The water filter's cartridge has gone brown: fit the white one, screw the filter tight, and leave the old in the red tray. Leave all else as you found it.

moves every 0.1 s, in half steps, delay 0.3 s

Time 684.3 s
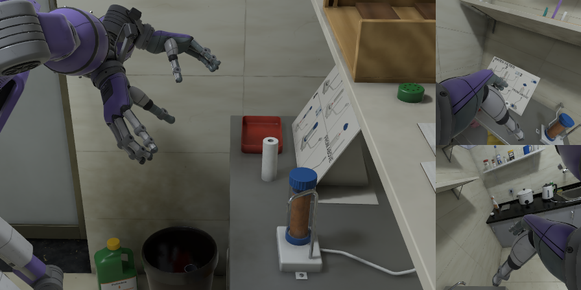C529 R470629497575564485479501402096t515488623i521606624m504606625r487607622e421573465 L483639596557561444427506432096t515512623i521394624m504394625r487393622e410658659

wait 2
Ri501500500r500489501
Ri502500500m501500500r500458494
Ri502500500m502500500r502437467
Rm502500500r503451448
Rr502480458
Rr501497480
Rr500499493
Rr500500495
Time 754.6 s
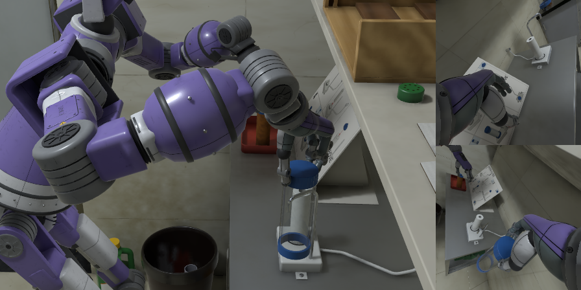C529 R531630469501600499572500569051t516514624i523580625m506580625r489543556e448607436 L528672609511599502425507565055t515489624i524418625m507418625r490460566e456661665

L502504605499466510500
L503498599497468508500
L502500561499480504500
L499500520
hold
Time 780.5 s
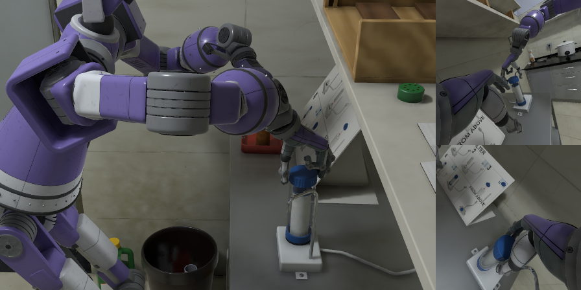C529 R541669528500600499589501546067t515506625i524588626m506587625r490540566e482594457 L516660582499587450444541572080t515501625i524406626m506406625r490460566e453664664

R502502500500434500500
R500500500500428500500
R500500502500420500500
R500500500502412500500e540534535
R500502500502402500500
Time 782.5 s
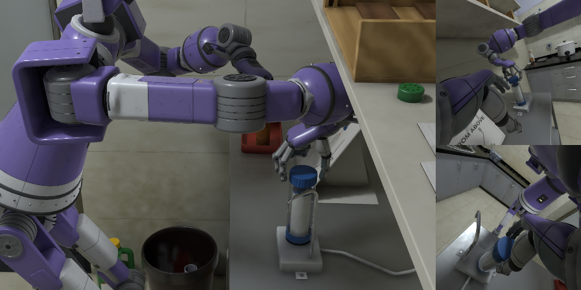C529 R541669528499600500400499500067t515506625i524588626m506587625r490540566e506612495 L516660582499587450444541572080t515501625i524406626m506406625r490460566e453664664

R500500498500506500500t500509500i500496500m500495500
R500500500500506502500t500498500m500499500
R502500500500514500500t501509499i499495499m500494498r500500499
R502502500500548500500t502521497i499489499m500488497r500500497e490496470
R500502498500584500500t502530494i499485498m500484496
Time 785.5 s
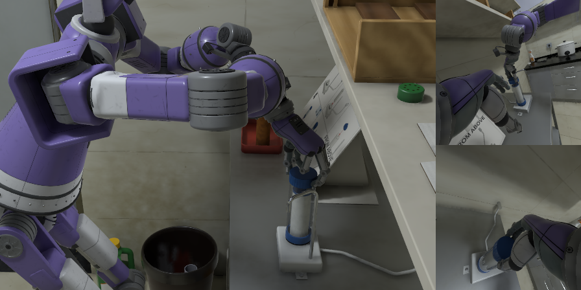C529 R542670528500600501573500431051t515512625i524578626m506578625r490543556e498601476 L516660583499587450444541572080t515501625i524406626m506406625r490460566e453664664

R500500502498552500500
R500500500500518500500
R500500500
hold
Rt503517498i499492499
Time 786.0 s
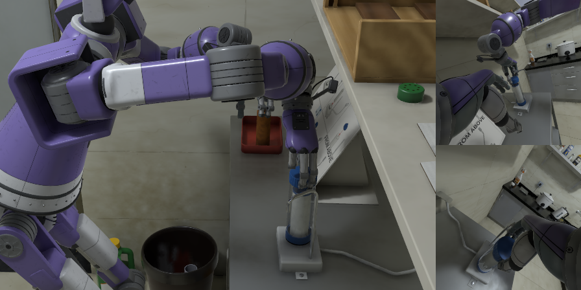C529 R541670528500600499501499400051t514512625i524578626m506578626r490543556e504598494 L516660583499587450444541572080t515501625i524406626m506406625r490460566e453664664

hold
Rt502512499i499495499m500494499
R500500502500498500500t500503500i500499500m500499500
R500500500500496500500t499499500i500501500m500501500
R500500500500496498500t499498500i500501500m500501500
R500500500500484498500t499498500i500501500m500502500
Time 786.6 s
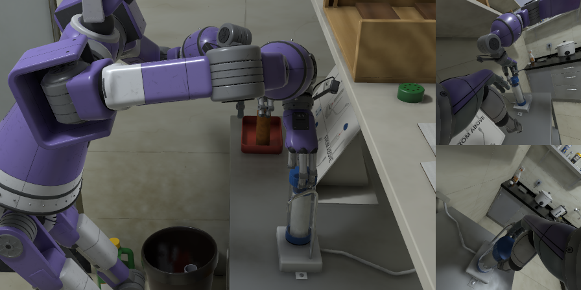C529 R541670528500600500500500400052t515512625i524578626m506578626r490543556e504598494 L516660582499587450444541572080t515501625i524406626m506406625r490460566e453664664

R502500500500446500500t500498500i500502500m500502500e489480476
R502500500500412500500t500494500i500507500m500507500r500499502
R500500500500396500500t500496500i500507500r500499505e472474438
R498500500500394500500r500499505
R498500500500398500500i499502500r500499506
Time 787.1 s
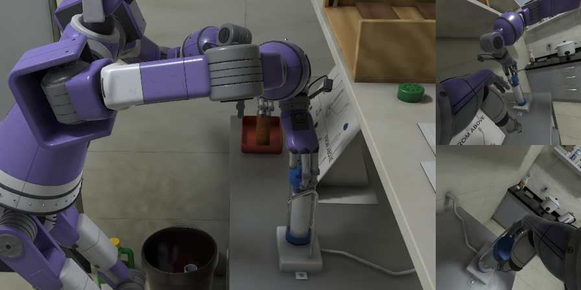C529 R542670528500600500520500402057t515509625i524581626m506581626r490543556e503596492 L516660583499587450444541572080t515501625i524406626m506406625r490460566e453664664

R500500500502398500500r500499505e454496419
R500500498502396500500r500499504
R500498498502398500500
R500500498500402500500e451530429
R500500498500404500500r500500501
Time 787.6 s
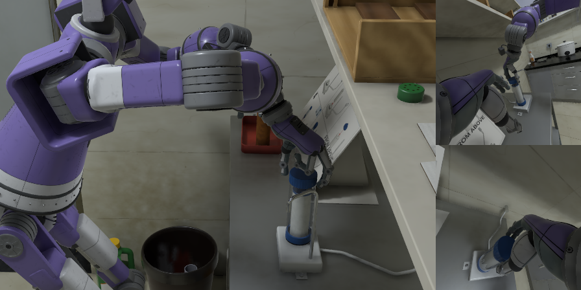C529 R541670528500600500592500462068t515505625i524588626m506588626r490541564e493592472 L516660583499587450444541572080t515501625i524406626m506406625r490460566e453664664

R500500498502418500500
R502498498504430501500
R502502498502434500500
R504500499502436500500
R502500500500436500500
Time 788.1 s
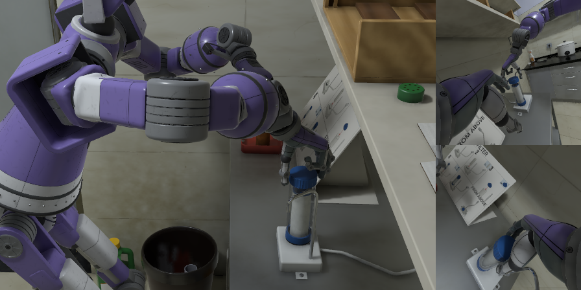C529 R541670528500600499588501548068t515505625i523588626m506588626r490540566e482597456 L516660582499587450444541572080t515501625i524406626m506406625r490460566e453664664

R502500500500432500500
R500500500500424500500
R500500500500414500500
R500500500500408500500e543532542
R500500500500402502500
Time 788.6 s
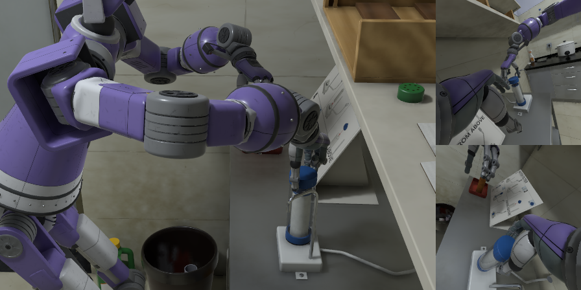C529 R541670528500600499544501590068t515505625i523588626m506588626r490540566e482603455 L516660583499587450444541572080t515501625i524406626m506406625r490460566e453664664

R502500502500398502500e558514578
R500502502500396500500
R500502500498398500500
R500502500498398500500e544502595
R502500500498396500500
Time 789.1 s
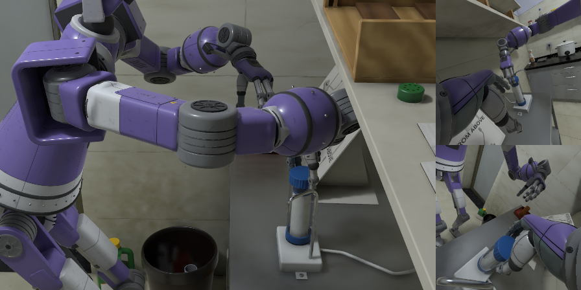C529 R541670528500600500458500591068t515505625i523588626m506588626r490540566e494612468 L516660582499587450444541572080t515501625i524406626m506406625r490460566e453664664

R502498500496394497500
R500500500496418499500e516494561
R500500498496460499500
hold
hold
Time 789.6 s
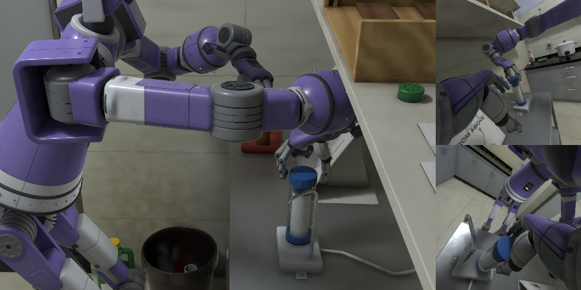C529 R541670528500600502402499518068t515505625i523588626m506588626r490540566e505613491 L516660583499587450444541572080t515501625i524406626m506406625r490460566e453664664

hold
hold
Ri500499500m500497500
R500500500500504500500t500506500i500493500m500492500
R500500500500506500500t500510500i500489500m500490500
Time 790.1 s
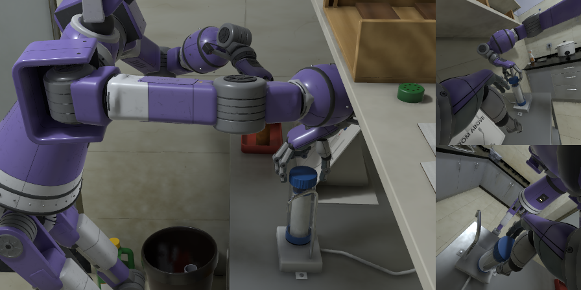C529 R541670528499600500400499500068t515505625i523588626m506588626r490540566e506612495 L516660582499587450444541572080t515501625i524406626m506406625r490460566e453664664

Rt500510500m500494500
R500500500500506500500t500502500m500499500
R502500500500516500500t501504499i500498499m500496498
R502500500500548498500t502516498i499492499m500490497r500500497
R500500500500582498500t503527495i499487498m500485496e482498437
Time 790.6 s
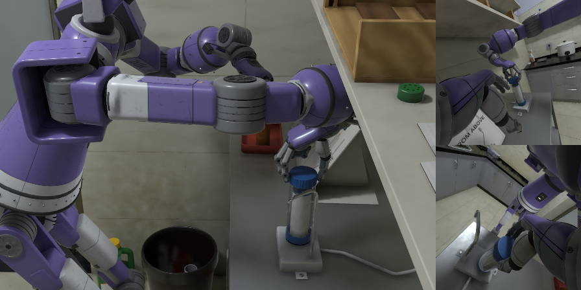C529 R541670528500600500400499503054t515512625i524580626m506580626r490540566e506613494 L516660583499587450444541572080t515501625i524406626m506406625r490460566e453664664

R500500498500600500500t502528494i498485498m500484496r500500497
R502500498500604500500t502529494i498483497m500482496r500500497
R500500498500604500500t502527494i498484497m499483496r500500497e454494407
R500500498502606500500t502524496i499485498m499484497r500500497
R502500498502604498500t502522496i499487498m500486497r500501497e442482416
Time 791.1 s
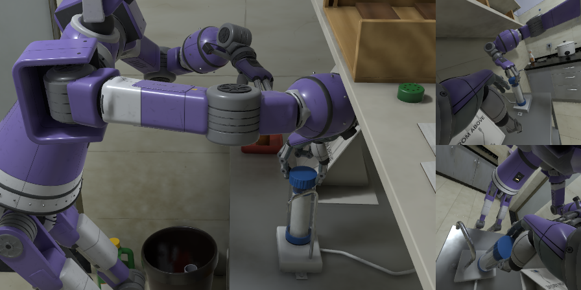C529 R541670528500600500416501554051t515514624i524579625m506579625r490540563e502613482 L516660583499587450444541572080t515501625i524406626m506406625r490460566e453664664

R502500498500602498500t501520497i499489499m500488498
R501500496500604500500t501518498i498490499m500489498r500501497
R501500496502600498500t500515498i498491499m500490498e455454460
R500500498502584498500t500514498r500501498
R500500498500570500500e484444500
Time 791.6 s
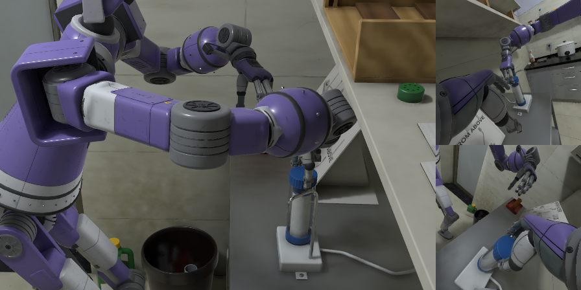C529 R541670528500600499496501600051t515513624i525579625m506579625r490541558e489610460 L516660583499587450444541572080t515501625i524406626m506406625r490460566e453664664

R500500498500564500500t500516498r500501499e492462503
R498500498500566500500t501517498i499490499m500489498e494492497
R498500498500566500500t501518498i499490499e501524492
R500500498498570500500m500488497e508534499 Le500500500
R500500498498582500500
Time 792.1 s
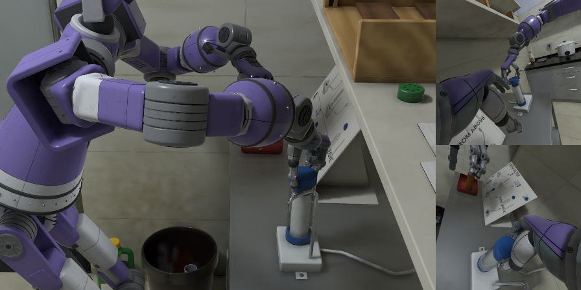C529 R541670528499600500567501575051t515513624i524579625m506579626r490543556e481598455 L516660583499587450444541572080t515501625i524406626m506406625r490460566e453664664

R500500498500594500500
R500500500500602498500e551496557
R500500500498604500500
R500500500498604500500m499490498e558494582
R500500500500604500500e551486587
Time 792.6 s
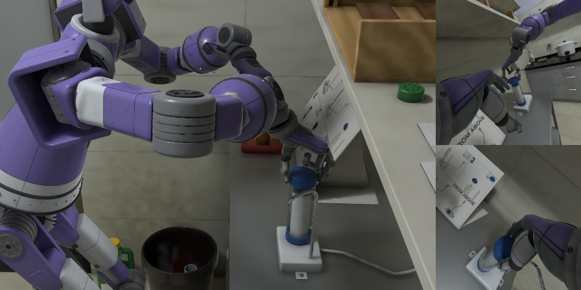C529 R541670528499600500599501511051t516513625i524579626m507579625r490543555e485603458 L516660583499587450444541572080t515501625i524406626m506406625r490460566e453664664

R500500500500602500500
R498500500498602502500e538502582
R498500502498604502500e530488583
R500500502498602502500e522478581
R500500502500572500500e511482554
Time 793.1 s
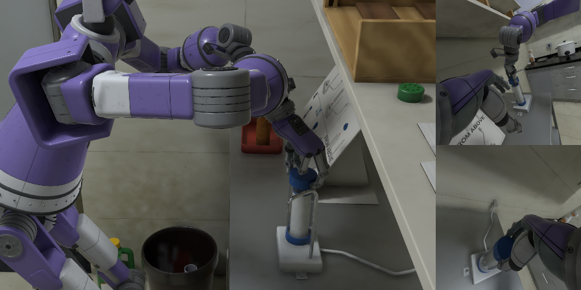C529 R542670528500600501566500425051t515512625i524578626m506578625r490543555e499601478 L516660583499587450444541572080t515501625i524406626m506406625r490460566e453664664

R500500502500530500500t501517498i499492499
R500500500500506500500
hold
hold
R500500502500498500500t501511499i499494499m500494499
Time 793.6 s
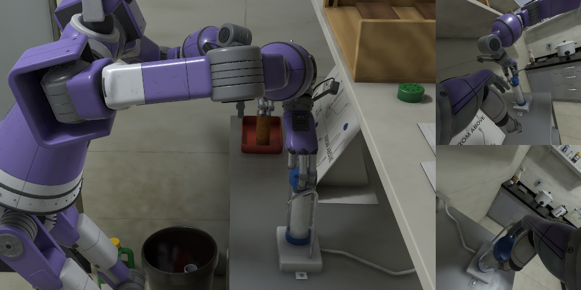C529 R541670528500600500500500400051t515512625i524578626m506578626r490543555e504598494 L516660583499587450444541572080t515501625i524406626m506406625r490460566e453664664

R500500502500496500500t500503500i500499500m500498500
R500500502500494500500t500499500i500501500m500501500
R500500500500488500500t500498500i500501500m500501500
R500500500500454500500t499498500i500501500m500502500
R502500500500418500500t499497500i500502500m500502500e482476455
R500500500500400500500t500494500i500507500m500507500r500499503
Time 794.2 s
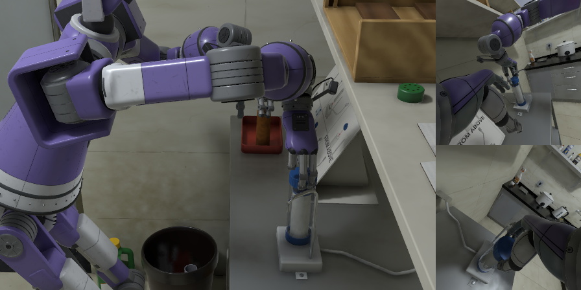C529 R541670528500600500503500400054t515511625i524580626m506580626r490543555e504598494 L516660582499587450444541572080t515501625i524406626m506406625r490460566e453664664

R498500500500396500500t500496500i500507500r500498506e467478429
R500498500502396500500r500498508
R500500498502398500500e454494417
R500500498502398500500r500499504
R498500500502400500500
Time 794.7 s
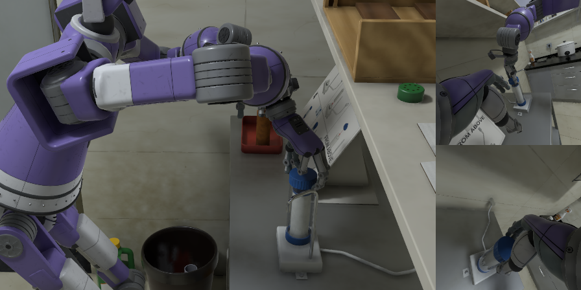C529 R541670528500600499575500434067t514506625i524587626m506587626r490541560e499593482 L516660583499587450444541572080t515501625i524406626m506406625r490460566e453664664

R500500500502398500500r500500502
R500500498502398500500
R501500496502414500500
R503500496502428500500
R504500499502436500500
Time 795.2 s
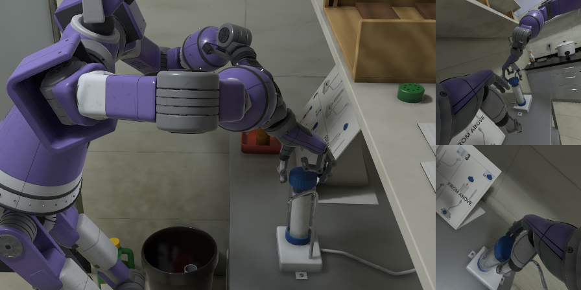C529 R541670528499600499597501524068t514505625i524588626m506588626r490540566e486595461 L516660582499587450444541572080t515501625i524406626m506406625r490460566e453664664

R504500499502436500500e499528490
R502500498500436500500
R500502498500434500500
R500500500500428500500
R500500502502418500500
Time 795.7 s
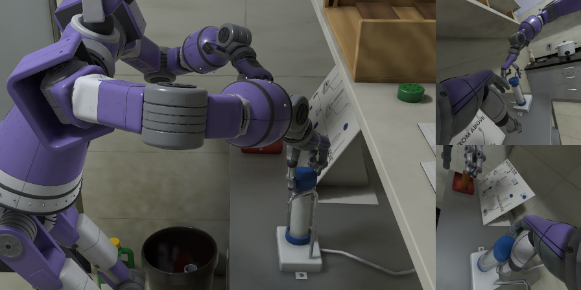C529 R541670528499600500562501579068t514505625i524588626m506588626r490540566e481599455 L516660583499587450444541572080t515501625i524406626m506406625r490460566e453664664

R500500502502410500500e545532542
R500502500500400500500
R500500500500396500500
R500500502500394500500e559512586
R500500502498394500500
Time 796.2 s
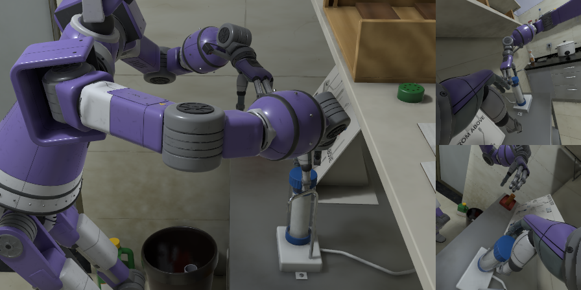C529 R541670528500600500491500600068t514505625i524588626m506588626r490540566e488610459 L516660582499587450444541572080t515501625i524406626m506406625r490460566e453664664

R500500500498396500500
R500502500498398500500e538500594
R502502500496394497500
R502498500496412497500
R500500498496452499500
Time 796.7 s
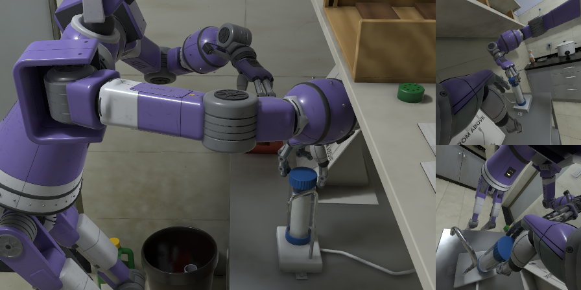C529 R541670528499600502412498548068t514505625i524588626m506588626r490540566e502614481 L516660583499587450444541572080t515501625i524406626m506406625r490460566e453664664

hold
R502500498
hold
hold
hold
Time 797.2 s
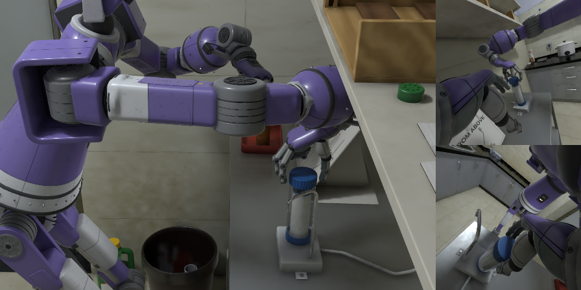C529 R541670528499600501400499500068t514505625i524588626m506588626r490540566e506613494 L516660582499587450444541572080t515501625i524406626m506406625r490460566e453664664

Rt501503500i500497500m501495500
R500500500500504500500t501508500i500491500m501490500
R500500500500506500500t500510500i500489500m500488500
R500500498500506500500t500510500i500491500m500494500
R500500498500506500500t500499500i499500500m500498499
R500500500500514500500t501510499i499495499m500493498r500500499e497494492
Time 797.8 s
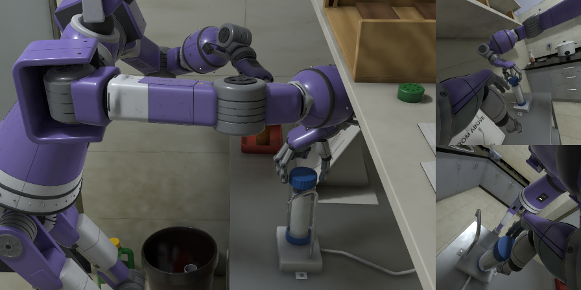C529 R541670528500600500400500501060t515508625i524584626m507583626r490540566e506613494 L516660583499587450444541572080t515501625i524406626m506406625r490460566e453664664

R500500500500548500500t503522496i499490498m499487496r500500497
R502500500500586500500t503530493i499485497m499484495e482500439
R500500498500604500500t503529494r500500497
R500500498500606500500t502530493i498483497m500481495r500500497e460496406
R500500498500606500500
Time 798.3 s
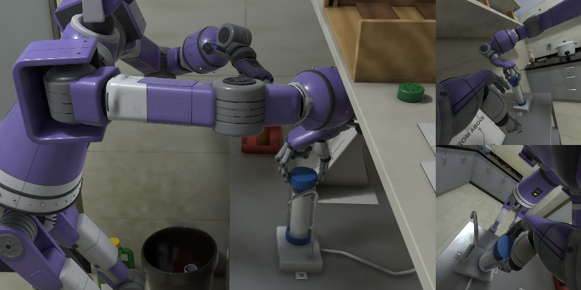C529 R541670528500600500402500520052t515513625i524579625m506579626r490540565e505613491 L516660583499587450444541572080t515501625i524406626m506406625r490460566e453664664

R500500498500606500500m500482495r500500497e445488408
R500500498502606498500t502529494i498484498
R500500498502604498500t502528494m500483496r500501497e439478425
R500498498502598498500t502527495i498485498m500484496
R502500498500590500500t502525495i498486498r500501498e458454464
